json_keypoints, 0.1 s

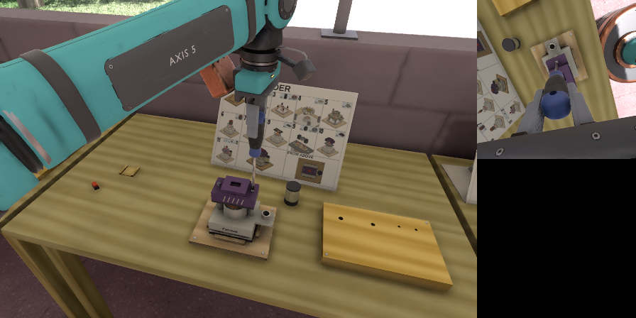R 591 -155 1155, 0 0 -100, -100 -1 0, 31. Camera 138 -316 1434, 73 32 -60, 41 -91 1
{"arm": {"points": [591.0, -155.2, 1274.6, 616.2, -154.6, 1154.5, 565.4, -155.2, 1154.6]}}

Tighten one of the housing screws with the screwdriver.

{"arm": {"points": [590.9, -155.3, 1271.2, 611.3, -156.4, 1151.1, 569.8, -153.7, 1151.2]}}
